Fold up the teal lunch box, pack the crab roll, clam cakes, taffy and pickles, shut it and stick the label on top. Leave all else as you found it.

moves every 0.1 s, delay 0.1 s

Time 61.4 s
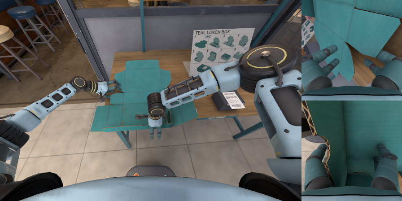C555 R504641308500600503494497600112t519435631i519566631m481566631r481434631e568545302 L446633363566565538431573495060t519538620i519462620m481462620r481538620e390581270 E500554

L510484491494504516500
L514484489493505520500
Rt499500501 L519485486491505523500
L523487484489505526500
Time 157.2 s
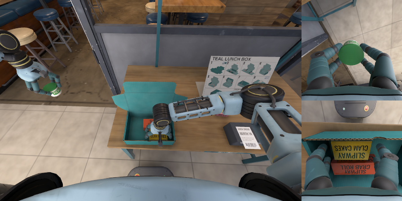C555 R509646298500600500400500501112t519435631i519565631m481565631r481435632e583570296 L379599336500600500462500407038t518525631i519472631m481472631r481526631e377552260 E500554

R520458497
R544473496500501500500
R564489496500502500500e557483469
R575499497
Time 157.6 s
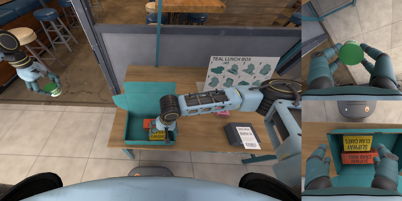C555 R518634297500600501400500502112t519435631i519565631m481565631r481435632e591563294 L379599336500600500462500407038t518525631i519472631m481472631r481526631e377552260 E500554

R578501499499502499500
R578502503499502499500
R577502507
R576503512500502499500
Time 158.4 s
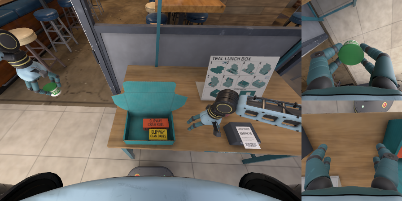C555 R568635305499600500400499506112t519435631i519565631m481565631r481435632e623556258 L379598336500600500462500407038t518525631i519472631m481472631r481526631e376552260 E500554

R570503533500502499500
R568503537500502499500
R566502541500502498500e497498512
R564502544500502498500e494498520
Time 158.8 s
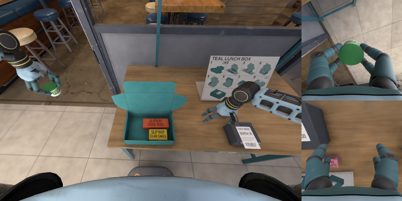C555 R592636317499600500400499508112t519435631i519565631m481565631r481435632e625555252 L379598336500600500462500407038t518525631i519472631m481472631r481526631e376552260 E500554

R559502544e491499527
R552502542501502499500
R543501536
R533501528
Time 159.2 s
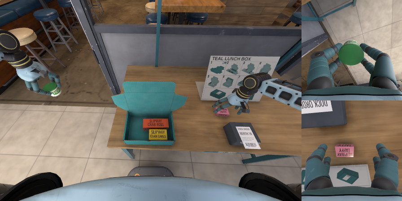C555 R611637331499600499401499510112t519435631i519565631m481565631r481435632e622555259 L379598336500600500462500407038t518525631i519472631m481472631r481526631e376552260 E500554

R522500518
hold
R505500503
hold
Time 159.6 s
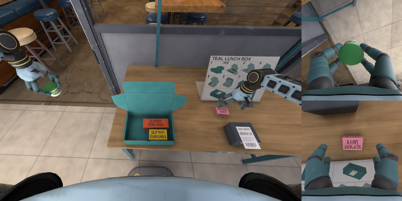C555 R618637337500600500401500511112t519435631i519565631m481565631r481435632e619556265 L379598336500600500462500407038t518525631i519472631m481472631r481526631e376552259 E500554

hold
hold
R499515500500501500500t500505500i500495500m500494500r500504500
R498529500
R498541501t500505500i500495500
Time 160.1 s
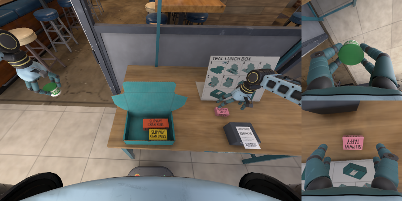C555 R618638338500600500401500511111t519436631i519564631m481564631r481436632e619556266 L379598336500600500462500407038t518525631i519472631m481472631r481526631e376552260 E500554

R498544500500501500500t500505500i500496500m500495500r500503499
R499541499t500505500i500496500m500495500r500504499
R500535499t500505500i500496500m500495500
R500522499t500505500i500496500m500495500r500505500
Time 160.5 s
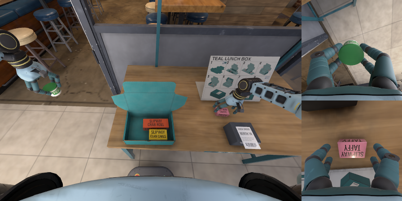C555 R617652338500600500401500512098t519444631i519558631m481556631r481441631e615562270 L379598336500600500462500407038t518525631i519472631m481472631r481526631e376552260 E500554

Rt500505500i500496500m500495500r500505500
Rt500505500i500496500m500495500r500506500
Rt500505500i500496500m500495500r500505500
Rt500505500i500496500m500495500r500506500
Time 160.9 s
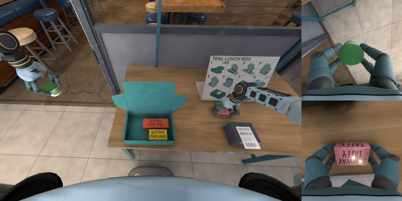C555 R617658338500600500401500512087t519450631i519553631m481551631r481446631e614565272 L379598336500600500462500407038t518525631i519472631m481472631r481526631e376552260 E500554

Rt500505500i500496500m500495500r500506500
Rt500505500i500496500m500495500r500506500
Rt500505500i500496500m500495500r500506500
Rt500505500i500496500m500495500r500506500
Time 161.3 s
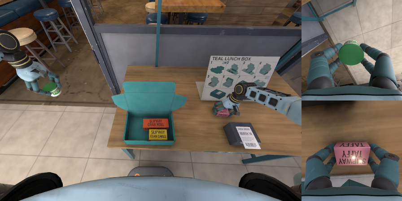C555 R617658339500600500401500512077t519456631i519549631m481546631r481453631e614565272 L379598336500600500462500407038t518525631i519472631m481472631r481526631e376552260 E500554

Rt500499500i500496500m500499500r500506500
Rt500499500i500496500r500501500
Rt500503500m500495500r500504500
Rt500508500i500491500m500489500r500510500
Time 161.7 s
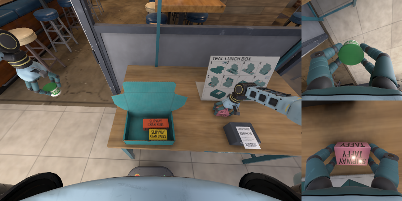C555 R617658339500600500401500512073t519456631i519546631m481545631r481457631e614565272 L379598336500600500462500407038t518525631i519472631m481472631r481526631e376552260 E500554

Rt500511500i500486500m500484500r500516500
Rt500510499
Ri500486499m500484499r500514499
hold
Ri500486500
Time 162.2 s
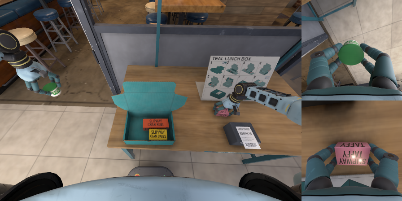C555 R617658339500600500401500512069t519459631i519544631m481544631r481458631e614565272 L379598336500600500462500407038t518525631i519472631m481472631r481526631e376552260 E500554

R500495499
R500486499
R500473499e506486496
R500462498
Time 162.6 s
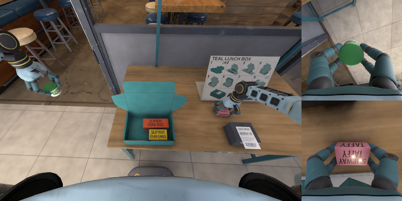C555 R617656339500600500401500512069t519459631i519544631m481544631r481458631e614564271 L379598336500600500462500407038t518525631i519472631m481472631r481526631e376552259 E500554

R502453490500502500500
R507447475500507500500
R510446459500512500500
R513449446500515500500
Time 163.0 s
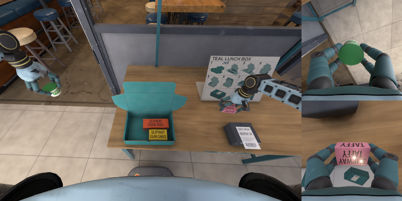C555 R618640334500600501401500517069t519459631i519544631m481544631r481458631e619557264 L379599336500600500462500407038t518525631i519472631m481472631r481526631e376552259 E500554

R505454439500518500500
R492459437499521501500
R472467444499522501500 L500500499
R452476455499521500500
